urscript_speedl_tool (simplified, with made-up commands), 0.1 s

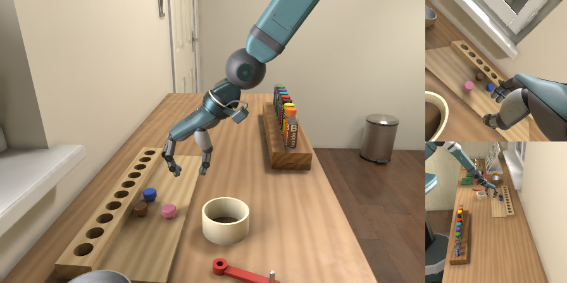R -53 313 596, 1 100 1, -100 0 9, 37, tips 15 21 124, 24 73 125, 6 73 125. Base. Camera 394, -1 39 92, 100 1 0

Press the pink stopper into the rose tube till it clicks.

speedl(in_tool([0.138, 0.072, 0.046, 0.03, 0.01, -0.27]), a=5)
rq_move(155)
set_thumb([0.000, 0.000, 0.000])
set_index([0.000, 0.000, 0.000])
set_middle([0.000, 0.000, 0.000])
set_base([0.000, 0.000, 0.00])
